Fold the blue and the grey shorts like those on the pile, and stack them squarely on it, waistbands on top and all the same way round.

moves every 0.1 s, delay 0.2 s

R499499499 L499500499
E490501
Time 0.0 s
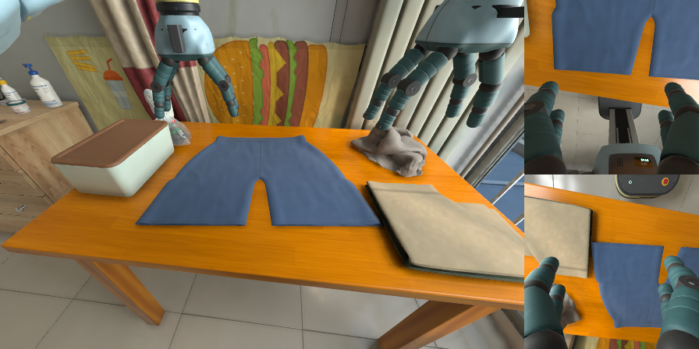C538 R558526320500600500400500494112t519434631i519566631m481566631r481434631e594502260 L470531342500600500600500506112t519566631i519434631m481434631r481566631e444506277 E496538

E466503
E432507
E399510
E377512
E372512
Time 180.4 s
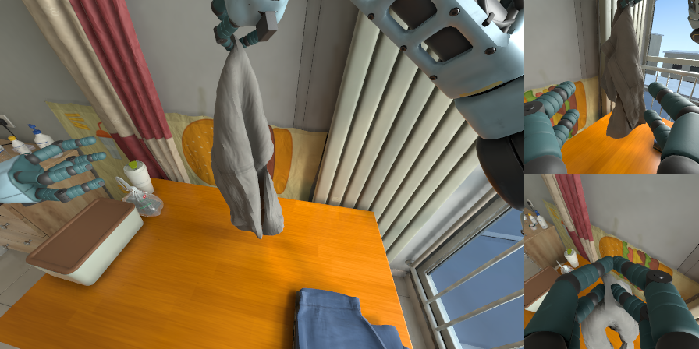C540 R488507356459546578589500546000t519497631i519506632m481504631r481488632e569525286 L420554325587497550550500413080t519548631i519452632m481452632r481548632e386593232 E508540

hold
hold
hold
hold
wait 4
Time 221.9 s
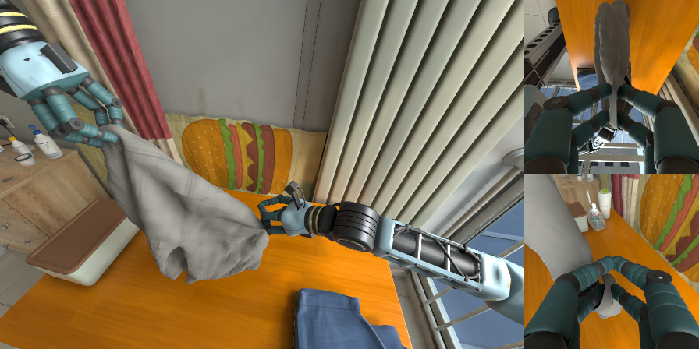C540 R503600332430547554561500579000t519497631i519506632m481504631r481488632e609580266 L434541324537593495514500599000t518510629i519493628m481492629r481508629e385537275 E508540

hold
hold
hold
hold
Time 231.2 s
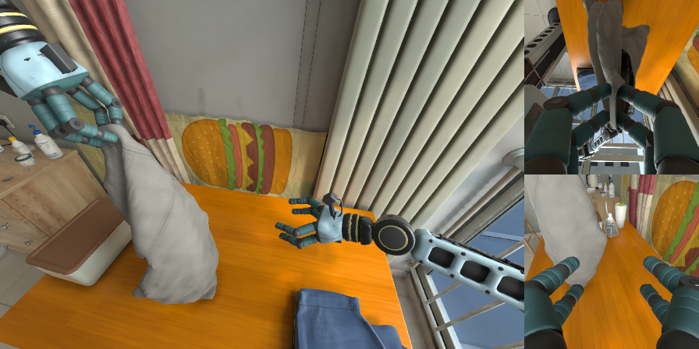C540 R518602329416535543546500589069t519457631i519543631m481543631r481457631e619574253 L434541324537593495514500599000t518510629i519493628m481492629r481508629e385537275 E508540

hold
hold
hold
hold
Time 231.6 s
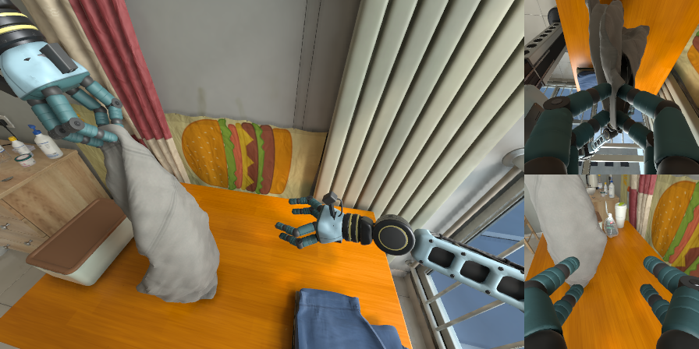C540 R518602329416535543546500589069t519457631i519543631m481543631r481457631e619574253 L434541324537593495514500599000t518510629i519493628m481492629r481508629e385537275 E508540

hold
hold
hold
hold
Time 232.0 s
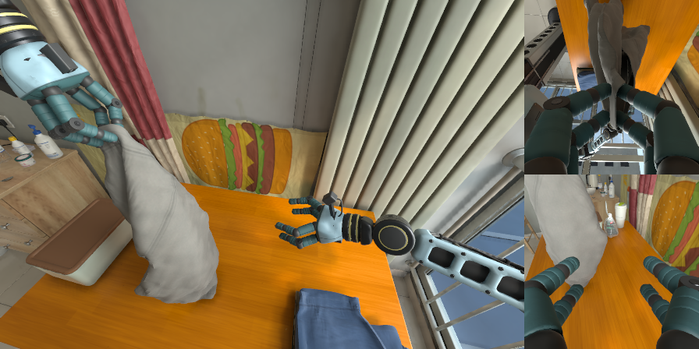C540 R518602329416535543546500589069t519457631i519543631m481543631r481457631e619574253 L434541324537593495514500599000t518510629i519493628m481492629r481508629e385537275 E508540

hold
hold
hold
hold
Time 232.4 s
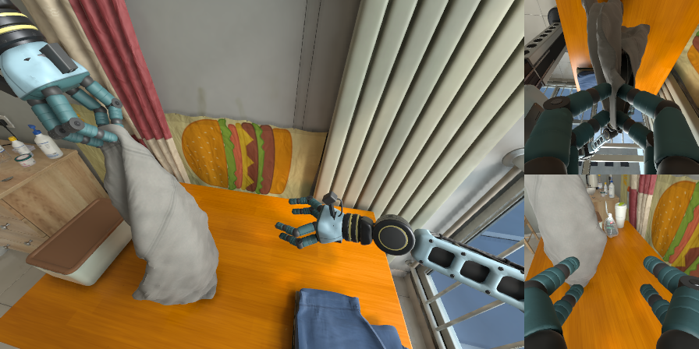C540 R518602329416535543546500589069t519457631i519543631m481543631r481457631e619574253 L434541324537593495514500599000t518510629i519493628m481492629r481508629e385537275 E508540

hold
hold
hold
hold
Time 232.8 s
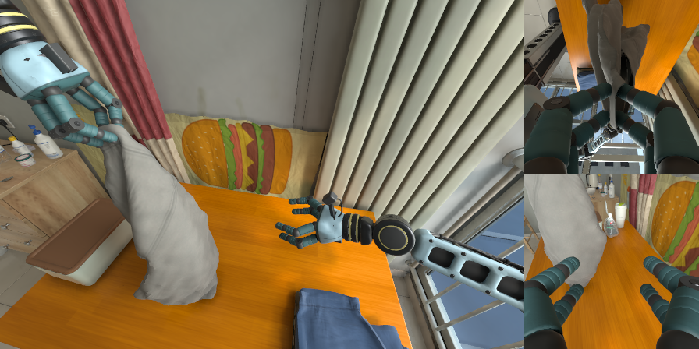C540 R518602329416535543546500589069t519457631i519543631m481543631r481457631e619574253 L434541324537593495514500599000t518510629i519493628m481492629r481508629e385537275 E508540

hold
hold
hold
hold
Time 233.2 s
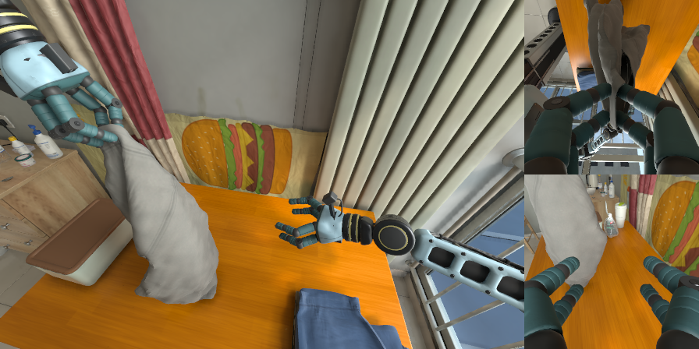C540 R518602329416535543546500589069t519457631i519543631m481543631r481457631e619574253 L434541324537593495514500599000t518510629i519493628m481492629r481508629e385537275 E508540

hold
hold
hold
L502497498500496499500
L502496498500491499500
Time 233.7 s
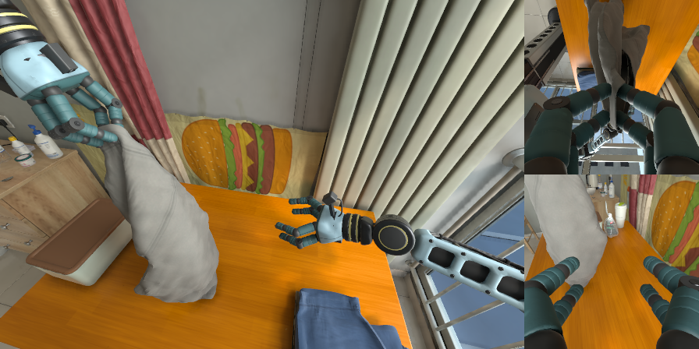C540 R518602329416535543546500589069t519457631i519543631m481543631r481457631e619574253 L434541324537593495514500599000t518510629i519493628m481492629r481508629e385537275 E508540

L503495498500487499500
R500499498 L503495498501485499500
L503494498501485499500
L503494498501485498500
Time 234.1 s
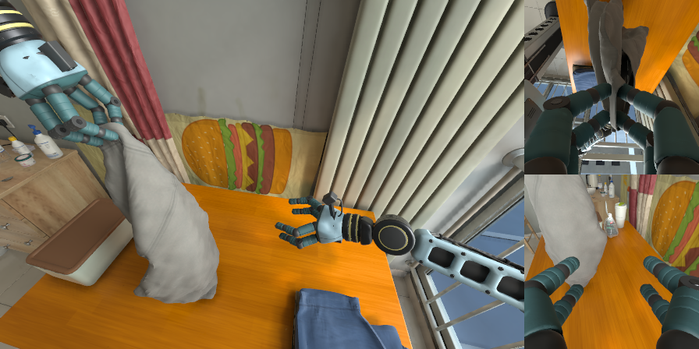C540 R518602329416535543546500589069t519457631i519543631m481543631r481457631e619574253 L435540324538593498506500600000t518510629i519493628m481492629r481508629e384537274 E508540

L503494498500485498500
L503494498500484498500
L503494498500484499500
L503495498501484499500
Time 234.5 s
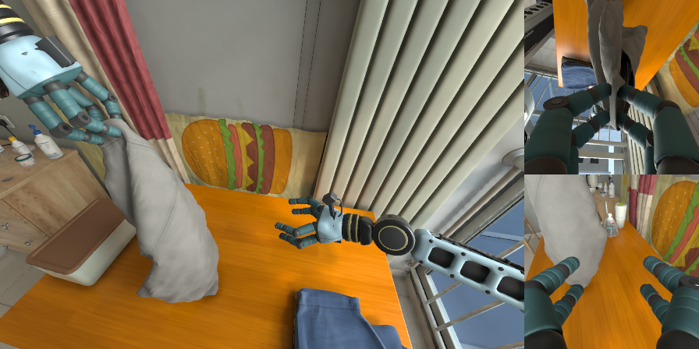C540 R517602329416535543546500589069t519457631i519543631m481543631r481457631e619574253 L436539325539592505489500599000t518510629i519493628m481492629r481508629e383538273 E508540

L504495498501485499500
L504495498501485498500
L504494498501485498500
L503494498501484498500
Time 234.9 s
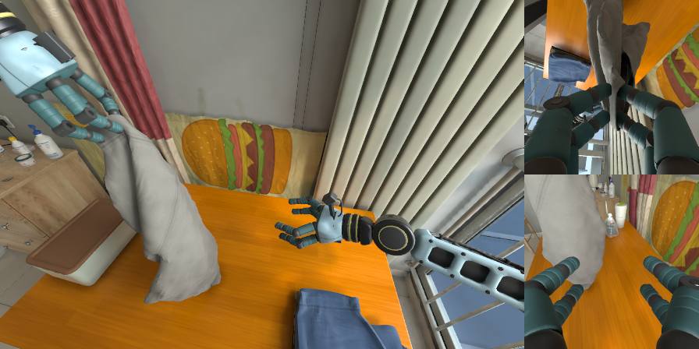C540 R517602329416535543546500589069t519457631i519543631m481543631r481457631e619574253 L437538325538592512473499596000t518510629i519493628m481492629r481508629e383538272 E508540

L503494498500484499500
L503495498500485499500
L504495498500485499500
L504495498501485498500
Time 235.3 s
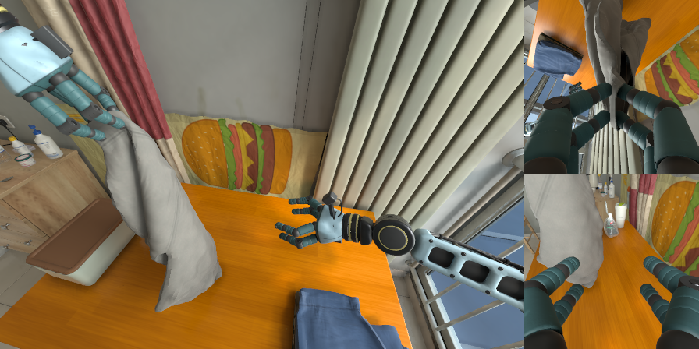C540 R517602329416535543546500589069t519457631i519543631m481543631r481457631e619574253 L437536325537591518457499590000t518510629i519494628m481492629r481508629e382538270 E508540

L504494498501484498500
L504494498501484498500
L504494498501484499500
L505494498501485499500
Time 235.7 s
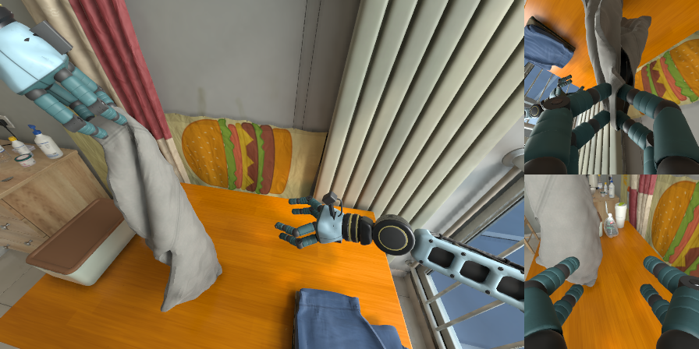C540 R517602329416535543546500589069t519457631i519543631m481543631r481457631e619574253 L438535325535590525442500582000t518510629i519494628m481492629r481508629e382538270 E508540

L505494498501485499500
L505495498501485499500e501494498
L505495498501485499500
L504495498501484499500
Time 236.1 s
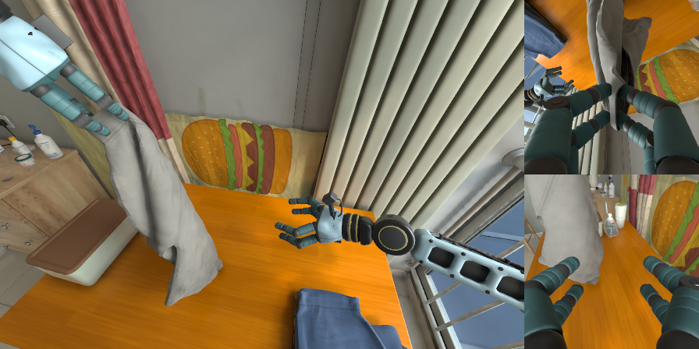C540 R517602329416535543546500589069t519457631i519543631m481543631r481457631e619574253 L439534325531590531430500571000t518510629i519494628m481492629r481508629e382537270 E508540

L504494498501484499500
L505494498501484499500
L505494498502485500500
L505495498502485500500
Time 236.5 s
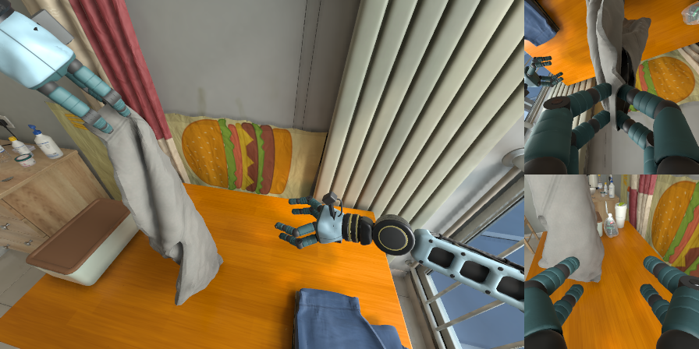C540 R517602329416535543546500589069t519457631i519543631m481543631r481457631e619574253 L441532325526590536419500558000t518510629i519494628m481492629r481508629e383535269 E508540

L505495498502485500500
L505495498501485499500
L506494498501484499500
L506495498501484500500
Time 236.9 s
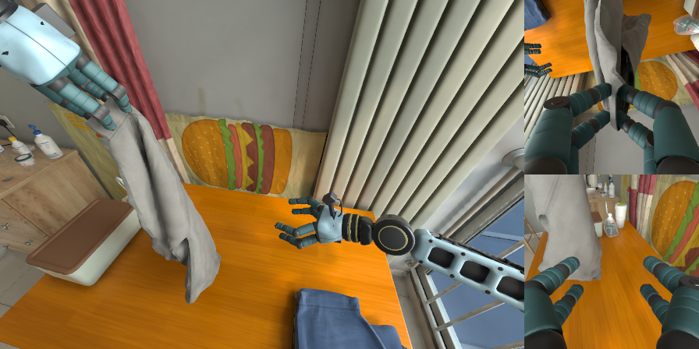C540 R517602329416535543546500589069t519457631i519543631m481543631r481457631e619574253 L442531325520589541410499544000t518510629i519494628m481492629r481508629e384533270 E508540

L506495499502484500500
L506495499502485500500
L505494499502485500500
L505494498502485500500
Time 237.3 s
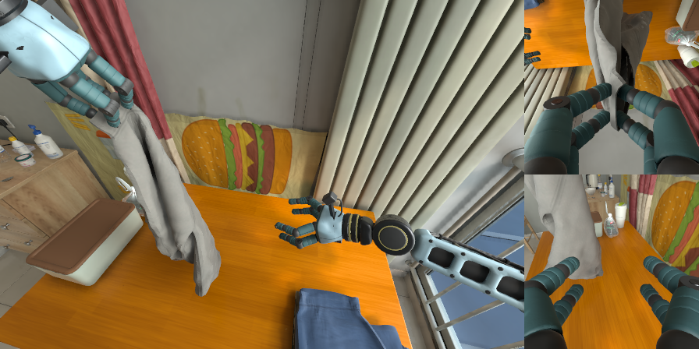C540 R517602329416535543546500589069t519457631i519543631m481543631r481457631e619574253 L443530325513588545404499528000t518510629i519494628m481492629r481508629e385531271 E508540

L505494498501485499500
L506495498501484499500
L506495499501484499500e509487503
L506495499502484500500e510486502
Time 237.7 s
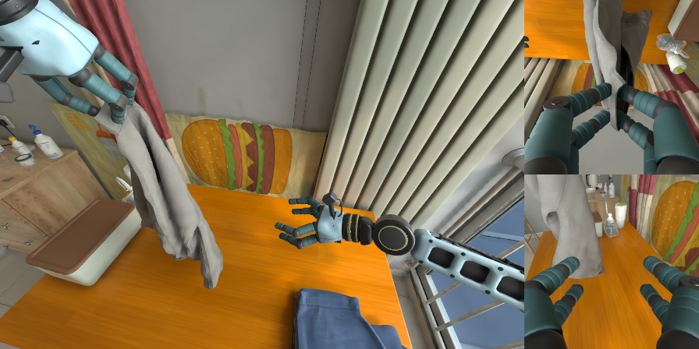C540 R517602329416535543546500589069t519457631i519543631m481543631r481457631e619574253 L445528325505588548401499512000t518510629i519494628m481492629r481508629e387528273 E508540

L506494498502485500500e510484500
L506494498502485500500e510483498
L506494498502485500500e511483499
L506495499502485500500
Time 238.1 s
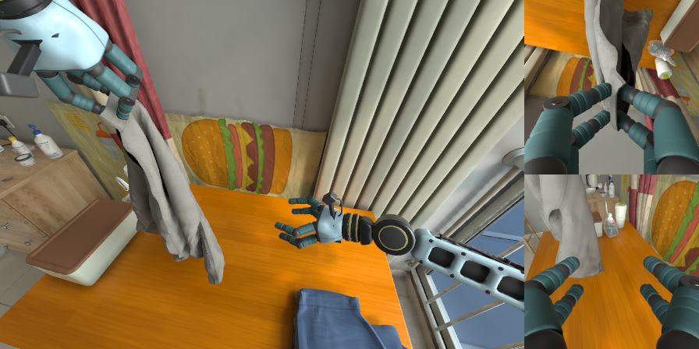C540 R517602329416535543546500589069t519457631i519543631m481543631r481457631e619574253 L446527326497587549400500495000t518510629i519494628m481492629r481508629e390523274 E508540

L505496499501489500500
hold
hold
hold
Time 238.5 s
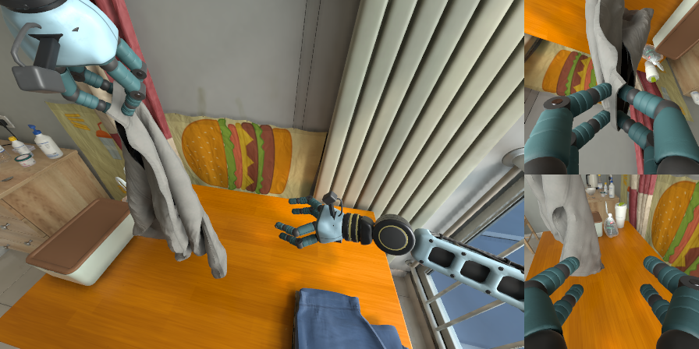C540 R517602329416535543546500589069t519457631i519543631m481543631r481457631e619574254 L448526326490587549402500481000t518510629i519494628m481492629r481508629e393519274 E508540

hold
hold
hold
L500499498
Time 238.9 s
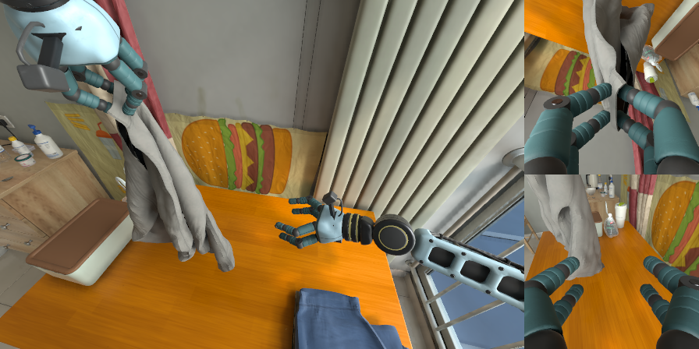C540 R517602329416535543546500589069t519457631i519543631m481543631r481457631e619574253 L448526326490587549402500480000t518510629i519494628m481492629r481508629e394518274 E508540

L499499498
hold
hold
hold
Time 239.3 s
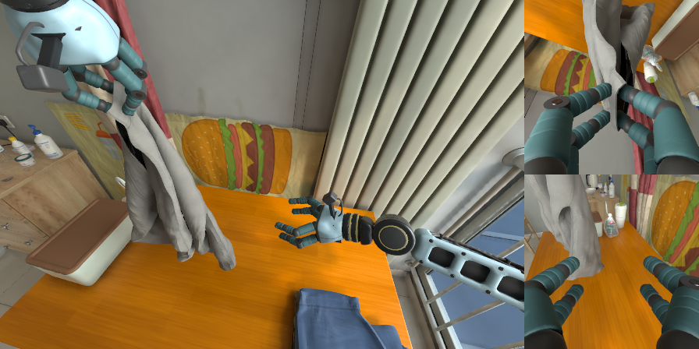C540 R517602329416535543546500589069t519457631i519543631m481543631r481457631e619573253 L448526326490587549402500480000t518510629i519494628m481492629r481508629e394518274 E508540

hold
hold
hold
E512502
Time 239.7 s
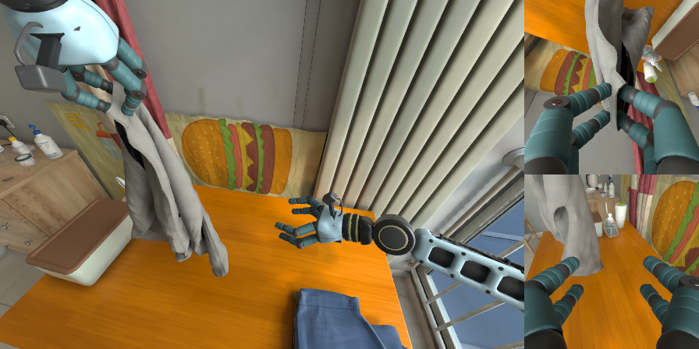C540 R517602329416535543546500589069t519457631i519543631m481543631r481457631e619574253 L448526326490587549402500480000t518510629i519494628m481492629r481508629e393518274 E508540

E535504
E559507
E568508
E555507
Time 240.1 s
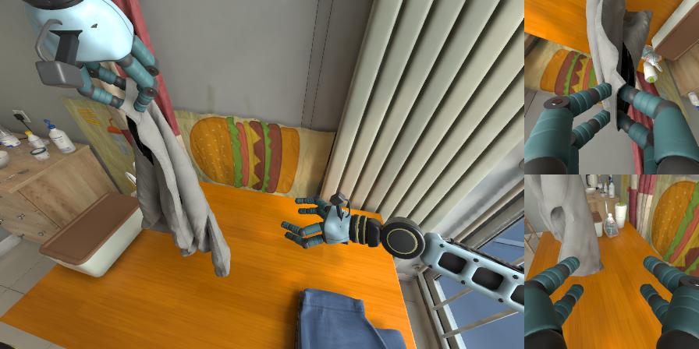C541 R524602327420535548552500586069t519457631i519543631m481543631r481457631e621573245 L454526329493587549401500487000t518510629i519494628m481492629r481508629e397518281 E512540

hold
hold
hold
hold
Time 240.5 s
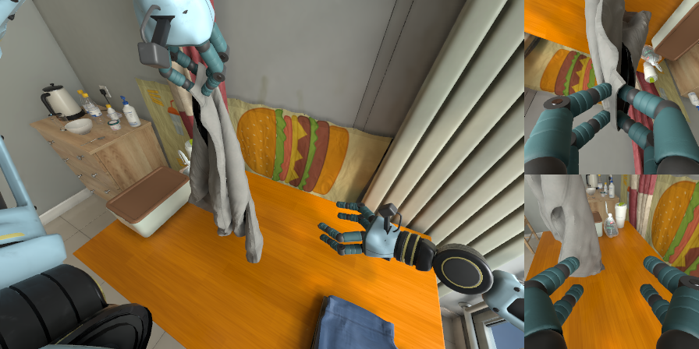C542 R545601320432535565569500572069t519457631i519543631m481543631r481457631e621573219 L477525337504587550400500508000t518510629i519494628m481492629r481508629e410518302 E524542

hold
hold
hold
hold
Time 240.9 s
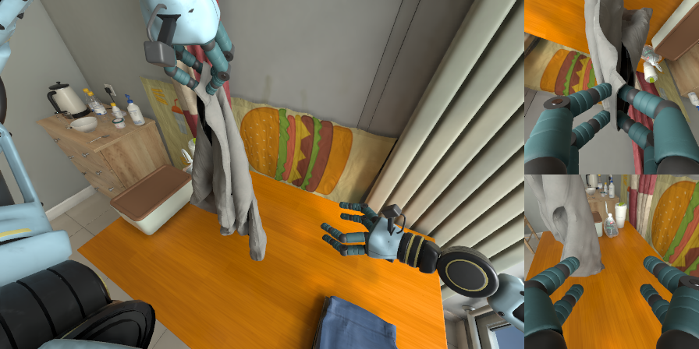C542 R545601320433535565570500572069t519457631i519543631m481543631r481457631e621573218 L478525337504587550400500509000t518510629i519494628m481492629r481508629e411518303 E525542

hold
hold
hold
hold
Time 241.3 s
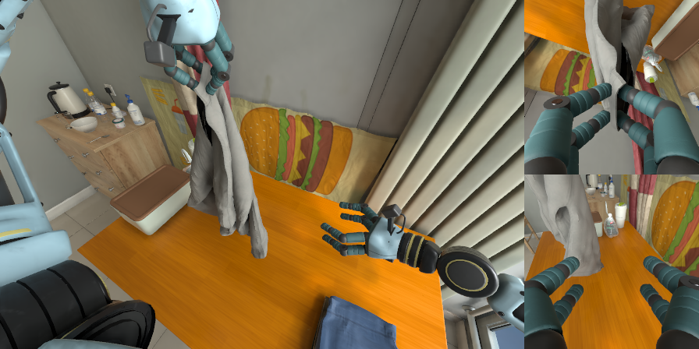C542 R545601320433535565570500572069t519457631i519543631m481543631r481457631e621573218 L478525337504587550400500509000t518510629i519494628m481492629r481508629e411518303 E525542

hold
hold
hold
hold
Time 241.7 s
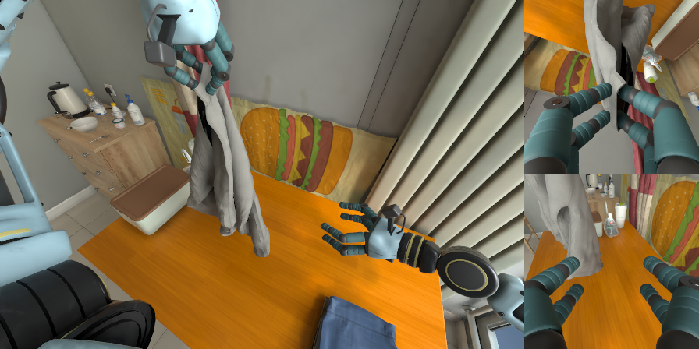C542 R545601320433535565570500572069t519457631i519543631m481543631r481457631e621573218 L478525337504587550400500509000t518510629i519494628m481492629r481508629e411518303 E525542

hold
hold
hold
hold
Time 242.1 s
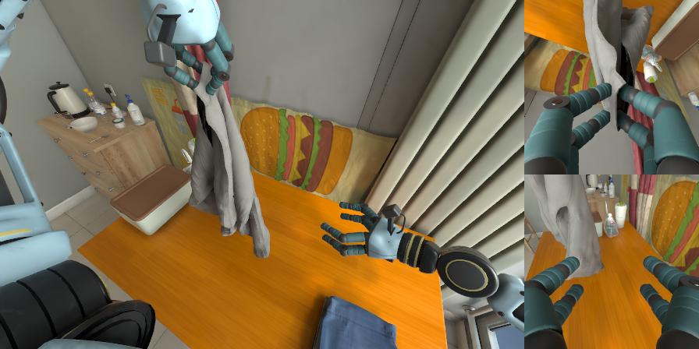C542 R545601320433535565570500572069t519457631i519543631m481543631r481457631e621573218 L478525337504587550400500509000t518510629i519494628m481492629r481508629e411518303 E525542

hold
hold
hold
hold
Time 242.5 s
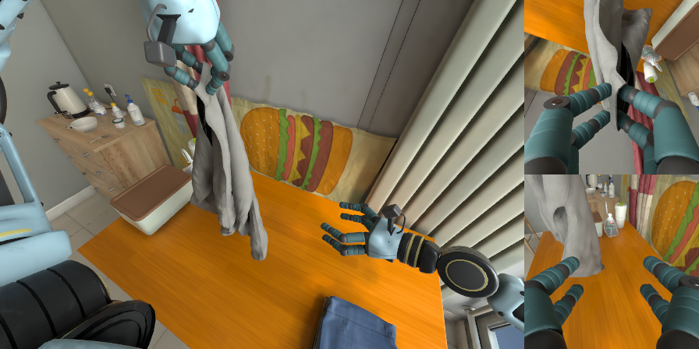C542 R545601320433535565570500572069t519457631i519543631m481543631r481457631e621573218 L478525337504587550400500509000t518510629i519494628m481492629r481508629e411518303 E525542

hold
hold
hold
hold
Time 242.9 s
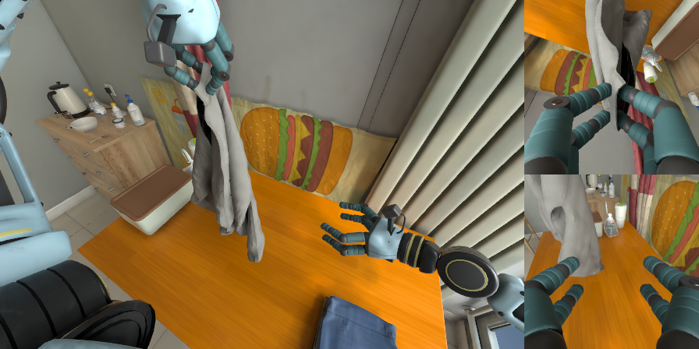C542 R545601320433535565570500572069t519457631i519543631m481543631r481457631e621573218 L478525337504587550400500509000t518510629i519494628m481492629r481508629e411518303 E525542

hold
hold
hold
hold
hold
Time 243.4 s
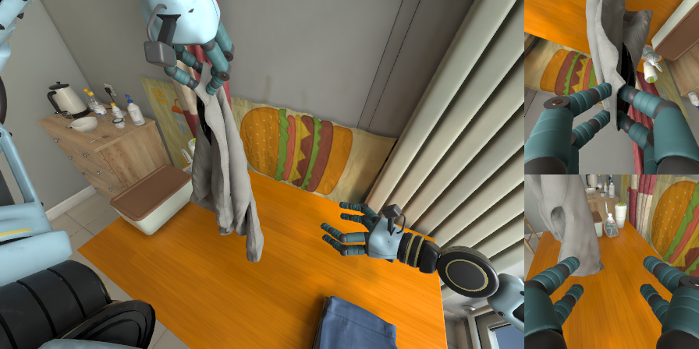C542 R545601320433535565570500572069t519457631i519543631m481543631r481457631e621573218 L478525337504587550400500509000t518510629i519494628m481492629r481508629e411518303 E525542

hold
hold
hold
hold
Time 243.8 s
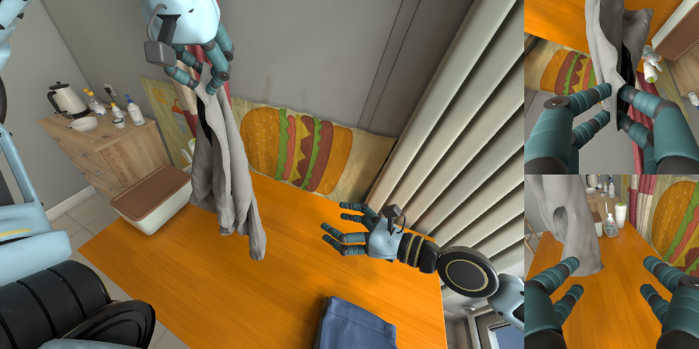C542 R545601320433535565570500572069t519457631i519543631m481543631r481457631e621573218 L478525337504587550400500509000t518510629i519494628m481492629r481508629e411518303 E525542

hold
hold
hold
hold
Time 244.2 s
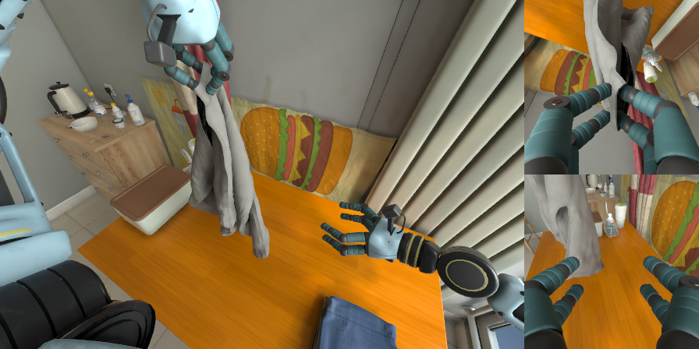C542 R545601320433535565570500572069t519457631i519543631m481543631r481457631e621573218 L478525337504587550400500509000t518510629i519494628m481492629r481508629e411518303 E525542

hold
hold
hold
R498504492502504500500 L505497504501497500500
R495507484503508501500t500501500i500499500m500499500r500501500 L510496510502494500500
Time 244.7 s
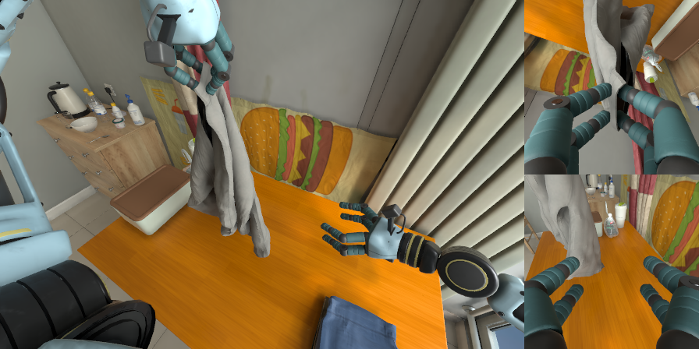C542 R545601320433535565570500572069t519457631i519543631m481543631r481457631e621573218 L478525337504587550400500509000t518510629i519494628m481492629r481508629e411518303 E525542

R492509477504510503500 L515495515502492500500e517486502
R490507475505511504500t500502500i500498500m500498500r500502500 L518495517502491500500e519483499
R491507476505511504500t500501500i500499500m500499500r500501500 L520495517503491499500e521482499
R492507479505512503500t500501500i500498500m500498500r500502500 L521495516503492499500
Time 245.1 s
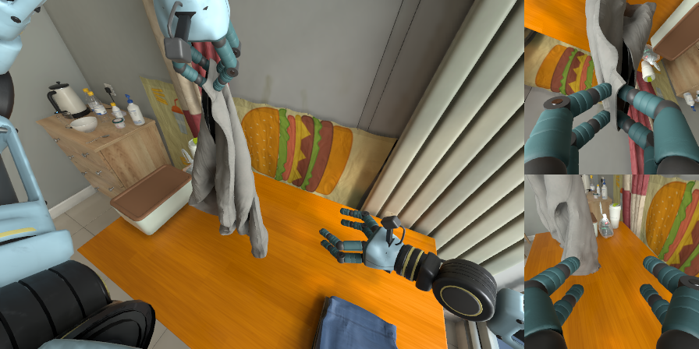C542 R545604316438532571575499566068t519458631i519542631m481542631r481458631e622572215 L481524340501586550400499504000t518510629i519494628m481492629r481508629e414516304 E525542

R494508481505512503500i500499500m500499500r500501500 L522495515503492499500
R495508483504512503500 L523496514503492500500
R495508485504512503500 L523497513503492500500e528486501
R496508487504512502500 L524497513503492500500e528484497
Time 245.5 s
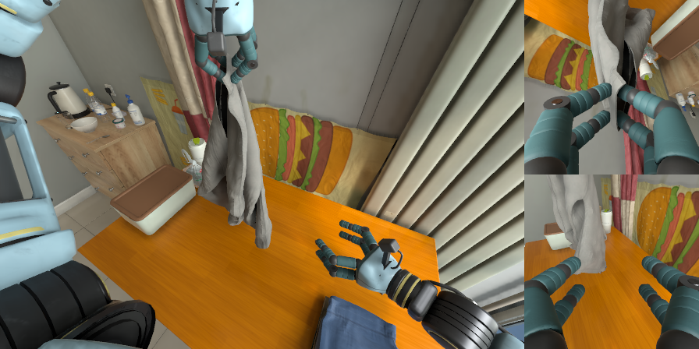C542 R542606310445526579582499557066t519459631i519541631m481541631r481459631e617585205 L487523346497585552400500495000t518510629i519494628m481492629r481508629e420511304 E525542

R496507488504511502500 L524497512503493500500e528485496
R496506489504511502500t500502500i500498500m500498500r500502500 L524497511502493500500
R496506491504511501500t500501500i500499500m500499500r500501500 L524498510502493500500
R494506492503510501500t500501500i500498500m500498500r500502500 L525499510502493500500
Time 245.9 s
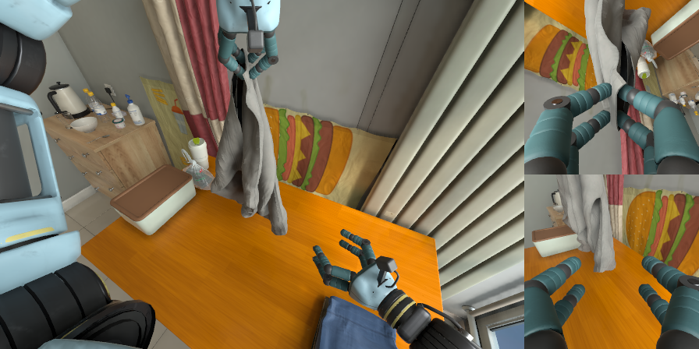C542 R541608306454522586588499547066t519459631i519541631m481541631r481459631e609596195 L495523351492584553401500486000t518510629i519494628m481492629r481508629e429506304 E525542

R493506494503510501500i500499500m500499500r500501500 L525499510503494500500e531492498
R491505494503509501500 L526499509503494500500e532491495
R490505495503509501500 L526499507502495500500e533492494
R489504496503508501500t500501500 L526499506502495500500e534495496
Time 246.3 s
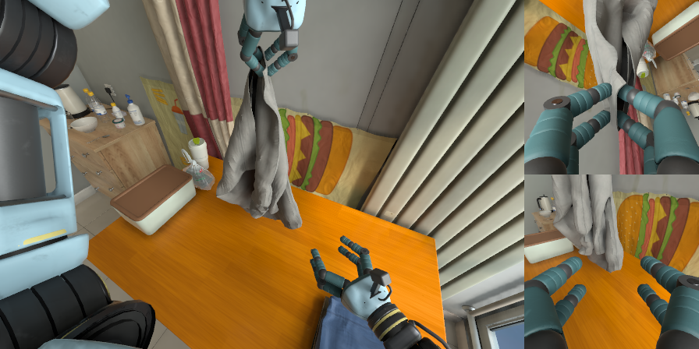C542 R539610304464518592593499537063t519460631i519539631m481539631r481461631e598604188 L502523354488583554402500479000t518510629i519494628m481492629r481508629e439504304 E525542

R488504497503508501500e461516488 L526499505502495500500
R488504498503508501500 L526499505502495500500
R487504499502508501500 L527499505502495500500
R487503499502507501500t500501500i500498500m500498500r500502500 L527499504502495500500
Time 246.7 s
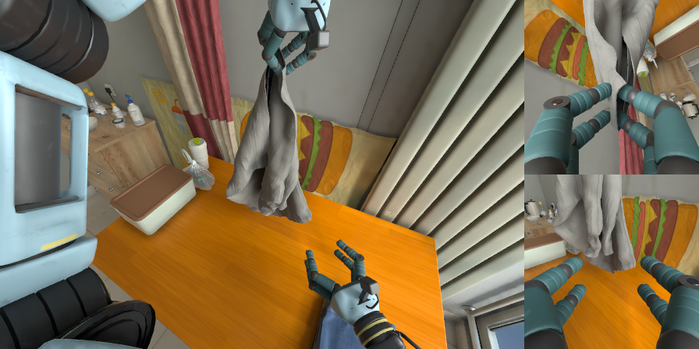C542 R536611304472515595596499528062t519461631i519539631m481539631r481461631e585611183 L511523357484583554404500473000t518510629i519494628m481492629r481508629e450502303 E525542

R487503499502507500500i500499500m500499500r500501500 L527499504502495500500r500472482
R487503500502507500500 L527499503502495500500
R487503500502507500500 L527499503502495500500
R487502501502507501500 L527499503502496500500
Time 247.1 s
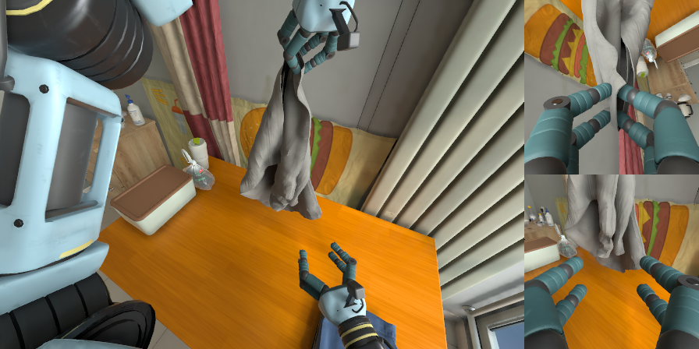C542 R533613304480512597598499521061t519462631i519539631m481539631r481461631e573614179 L519523359481582554405500468000t518510629i519494628m481492629r481508629e461503302 E525542

R487502501502507501500 L527499503502496500500
R488502502503506500500 L525499503502496500500
R491502501502504500500 L518499501
R494501500
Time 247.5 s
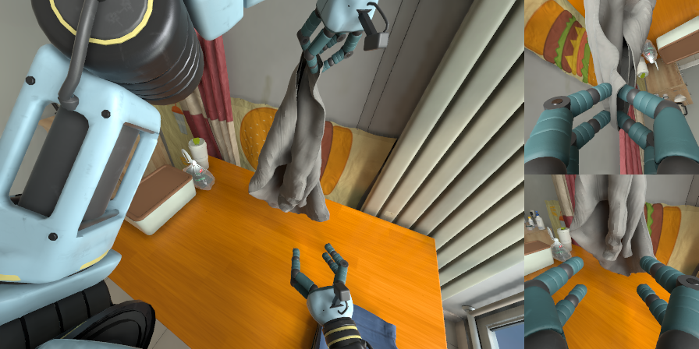C542 R529613304487510599599500513061t519462631i519539631m481539631r481461631e558615177 L528523360478581554407500463000t518510629i519494628m481492629r481508629e474506300 E525542

hold
hold
L499498499
hold
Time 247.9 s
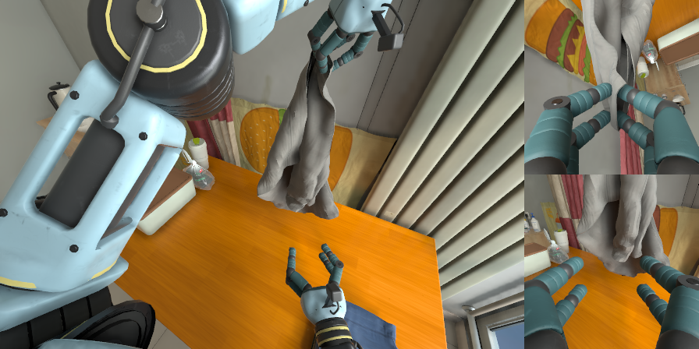C542 R527614305490509599599499510061t519462631i519539631m481539631r481461631e550615176 L531523361477581554408500461000t518510629i519494628m481492629r481508629e482509298 E525542

hold
hold
hold
hold
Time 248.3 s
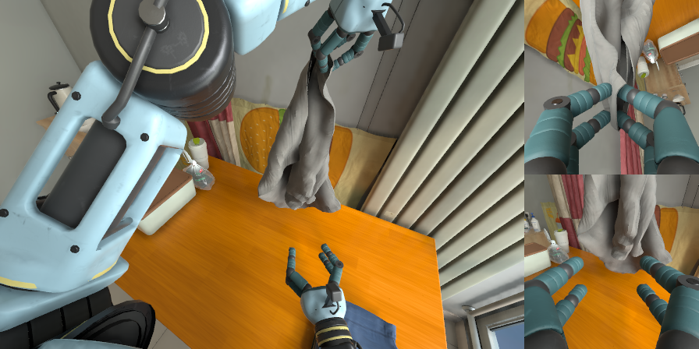C542 R527614305490509599599499510061t519462631i519539631m481539631r481461631e551615176 L532523361477581554408500461000t518510629i519494628m481492629r481508629e482510298 E525542

L498499498
R499500500
L498499498
hold
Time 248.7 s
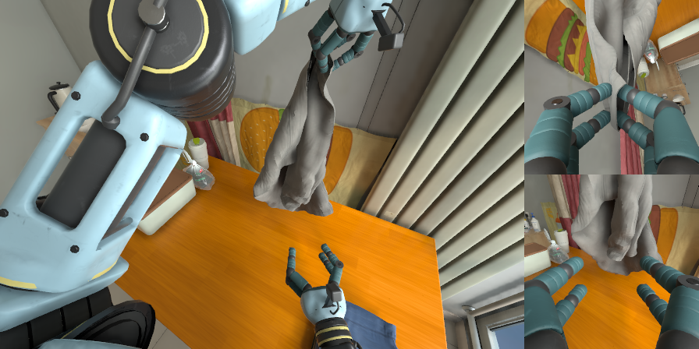C542 R527614305490509599599499510061t519462631i519539631m481539631r481461631e551615176 L531523361477581554408500461000t518510629i519494628m481492629r481508629e482510298 E525542

hold
R499499499
hold
hold
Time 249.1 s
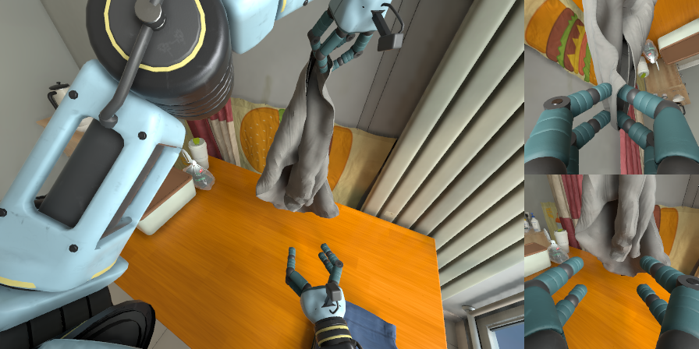C542 R527614305490509599599499510061t519462631i519539631m481539631r481461631e551615176 L531523361477581554408500461000t518510629i519494628m481492629r481508629e482509298 E525542

hold
hold
E491499
E468496
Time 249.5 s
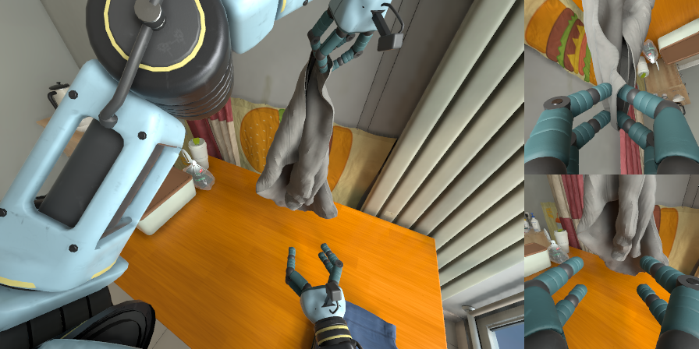C542 R527614305490509599599499510061t519462631i519539631m481539631r481461631e551615176 L531523361477581554408500461000t518510629i519494628m481492629r481508629e482509298 E525542

E444493
E431492
E442493
hold
